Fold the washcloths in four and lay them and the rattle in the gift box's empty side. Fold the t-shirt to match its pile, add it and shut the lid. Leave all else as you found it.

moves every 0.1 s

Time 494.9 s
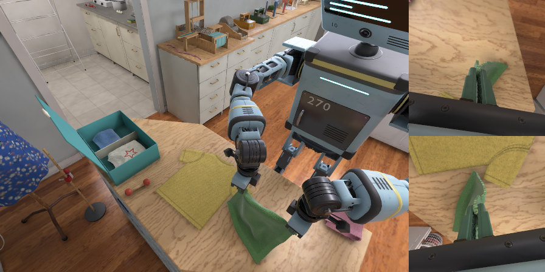C544 R534661349500600500560500580006e538600426 L570662316500600500428500430004e648608321

R501475502500509500500 L502474498500498499500
R501475502500507500500 L502474498
R502476502500505500500 L502474500
R502476503500503500500 L503475501e503485498
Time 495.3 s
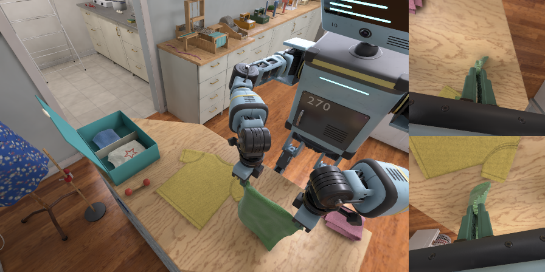C544 R535650350500600500568500574006e537594427 L571650315500600500429500429004e648603320

R502476503500503500500 L503474501
R503479505501503500500 L503476502
R505481507500503500500e497486506 L503478504
R507486511 L506483508
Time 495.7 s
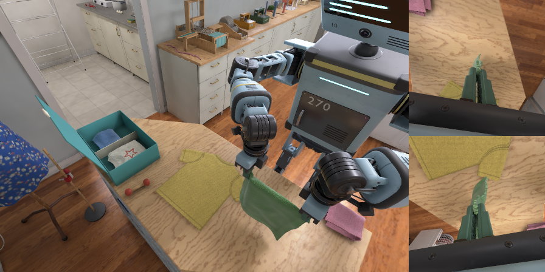C544 R537641353499600499571501571006e536588429 L573640317500600500429500429004e649597319

R509490515 L509488513
R512495518 L512493518
R514497519 L514496520
R514499520 L515498522
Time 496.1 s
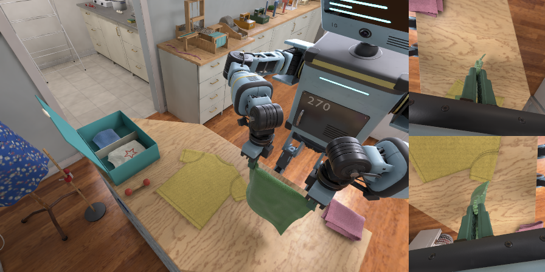C544 R542639361499600499570501571006e532586436 L579637325500600500429500429004e654596317

R513499520 L514499521e512498495
R511499516 L511499517
R507499511 L507499512
R504500506 L504500506
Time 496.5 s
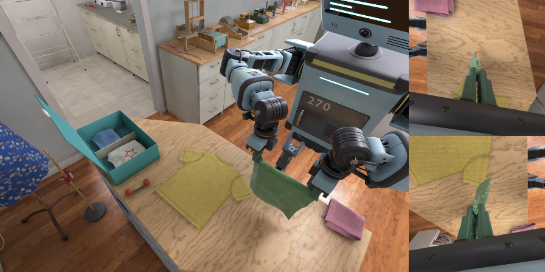C544 R547639367500600500570501571006e529585442 L583637331501600500429500429004e658595315

hold
hold
hold
L500500500500500501500
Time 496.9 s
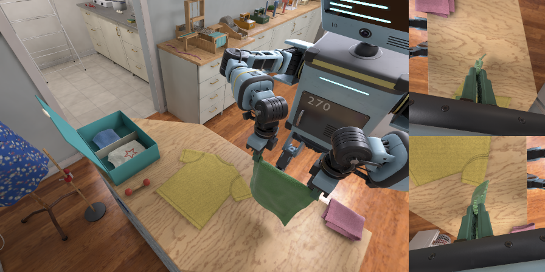C544 R547639367500600500570500571006e529585442 L583637331500600500429500429004e658595315

hold
hold
hold
hold
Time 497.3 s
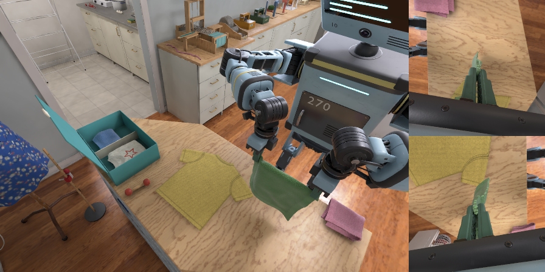C544 R547639367500600500570500571006e529585442 L583637331500600500429500429004e659595315

hold
hold
hold
hold
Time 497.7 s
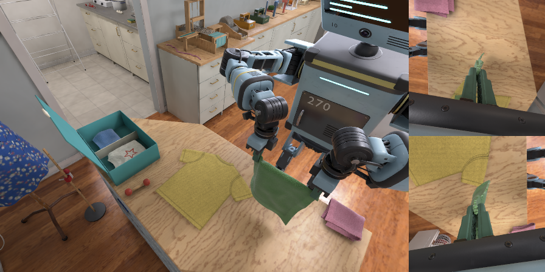C544 R547639367500600500570500571006e529585442 L583637331500600500429500429004e659595315

hold
hold
hold
hold
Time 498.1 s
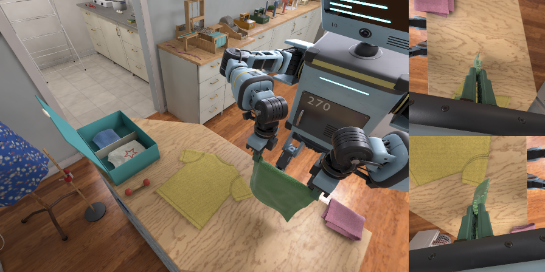C544 R547639367500600500570500571006e529585442 L583637331500600500429500429004e659595315

hold
hold
hold
hold
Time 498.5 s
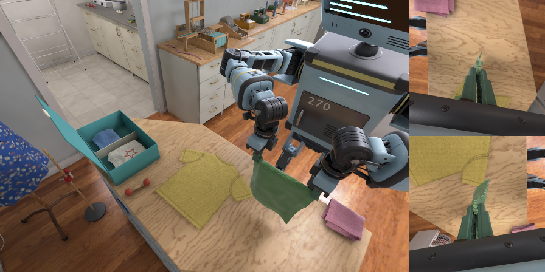C544 R547639367500600500570500571006e529585442 L583637331500600500429500429004e659595315

hold
hold
hold
hold
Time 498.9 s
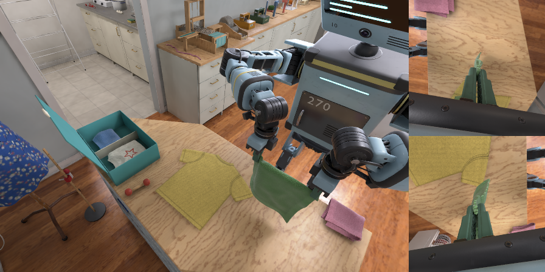C544 R547639367500600500570500571006e529585442 L583637331500600500429500429004e659595315

hold
hold
hold
hold
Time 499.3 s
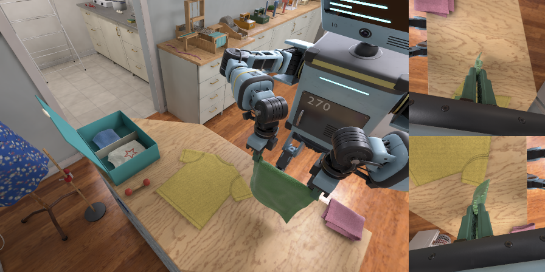C544 R547639367500600500570500571006e529585442 L583637331500600500429500429004e659595315

hold
hold
R501504501e500498500 L500501501
R502509502 L501502502
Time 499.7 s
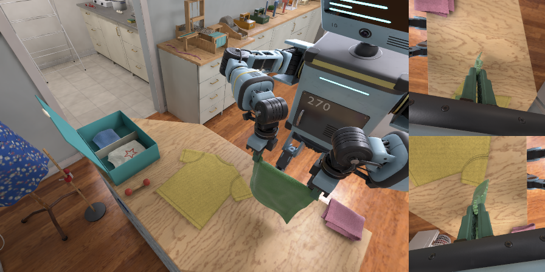C544 R547640367500600500570500571006e529585442 L583637332500600500429500429004e658596315

R502515503 L503504503
R503519504 L504505504
R503517503 L503505503
R502512502 L502503502
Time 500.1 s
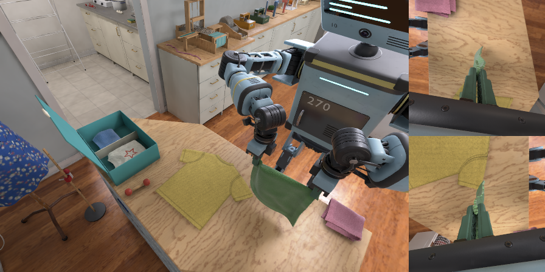C544 R548647369500600500570500571006e528588443 L585639333500600500429500429004e660597314

R501506501
hold
R500500500
hold
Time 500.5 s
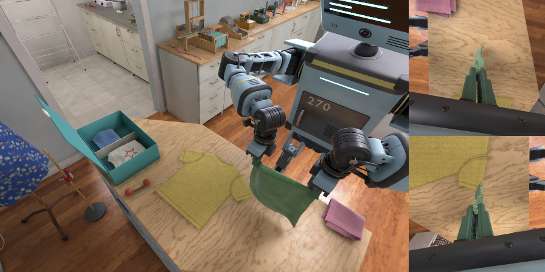C544 R548648369500600500570500571006e528589443 L585639333500600500429500429004e660597314

hold
B494503500
B481508500
B467514500
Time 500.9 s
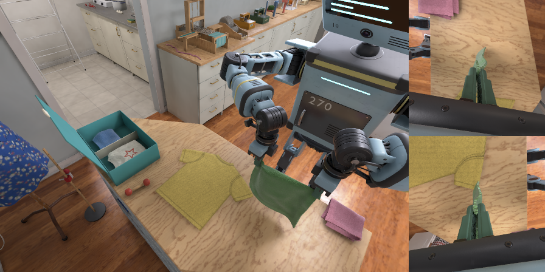C544 R552649370501600500571500571006e531589444 L589640334501600500429501429004e663597316

B457519501
B453521501
B457519500
B467514500
